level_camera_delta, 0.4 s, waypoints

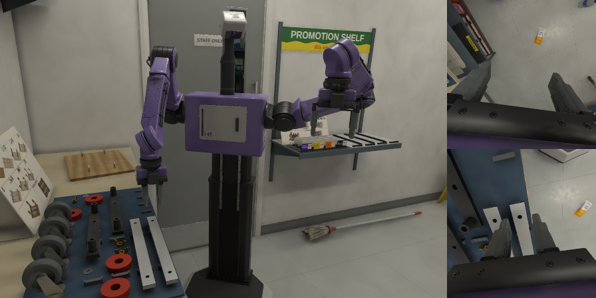R -227 454 947, 0 100 1, 94 0 35, 35. L 314 193 869, 0 100 0, 98 0 -22, 94. Base. Camera 550, 0 27 96, 100 -2 0

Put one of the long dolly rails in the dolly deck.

R503482367500499500500 L500500500 B500500500
